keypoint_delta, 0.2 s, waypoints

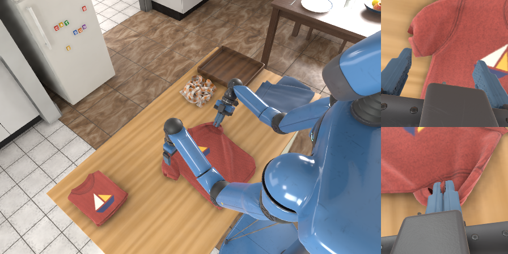R 110 1171 890, -41 76 -51, -77 1 63, 5. L -98 1099 661, -4 100 3, 64 0 77, 92. Base. Camera 1213, -2 80 60, 100 2 0

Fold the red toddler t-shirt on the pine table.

R508515511491492495498492490 B500500500
